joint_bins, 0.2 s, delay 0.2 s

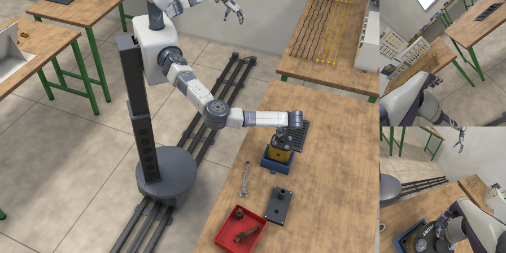R joints 66 78 -70 64 125 -84 -91, 474 -552 182, 0 1 -100, 31 95 1, 7, tips 15 30 125, 16 60 125, 7 44 74, -10 40 66, -22 39 60. L joints 60 53 -41 65 87 -75 -40, 645 425 217, 0 0 -100, -76 65 0, 96, tips 15 10 123, 21 -103 125, 4 -104 126, -13 -104 122, -29 -103 103. Torso joints 817. Base. Camera -216 -1457 1372, 19 66 -73, 95 -30 -3

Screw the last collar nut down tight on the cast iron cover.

128 128 128 127 128 128 128 0 128 130 127 128 125 127 128 128 127 128 128 127 128 128 127 128 128 128 128 128 128 128 255 128 128 128 128 128 128 128 128 128 128 128 128 128 128 128 128 128 128 128
